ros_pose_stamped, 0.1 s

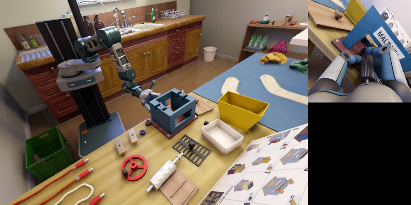R 647 431 25, 87 43 -25, 45 -89 0, 28, tips 0 -4 154, 37 0 157, 0 44 167, -94 0 157. Base. Camera 1197 180 524, -75 27 -60, 41 91 -10
pose: {position: {x: 0.6466, y: 0.4309, z: 0.0253}, orientation: {x: -0.768, y: -0.181, z: -0.597, w: 0.142}}
gripper: {position: 0.0284}
thumb: {thumb_x: 0.0000, thumb_y: -0.0037, thumb_z: 0.1539}
index: {index_x: 0.0370, index_y: 0.0000, index_z: 0.1575}
middle: {middle_x: 0.0000, middle_y: 0.0437, middle_z: 0.1668}
ring: {ring_x: -0.0938, ring_y: 0.0000, ring_z: 0.1575}
base: {forward: 0.0000, left: 0.0000, turn_left: 0.000}

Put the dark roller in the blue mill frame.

pose: {position: {x: 0.6460, y: 0.4308, z: 0.0294}, orientation: {x: -0.766, y: -0.182, z: -0.599, w: 0.141}}
gripper: {position: 0.0133}
thumb: {thumb_x: 0.0000, thumb_y: 0.0096, thumb_z: 0.1445}
index: {index_x: 0.0373, index_y: 0.0000, index_z: 0.1576}
middle: {middle_x: 0.0000, middle_y: 0.0227, middle_z: 0.1628}
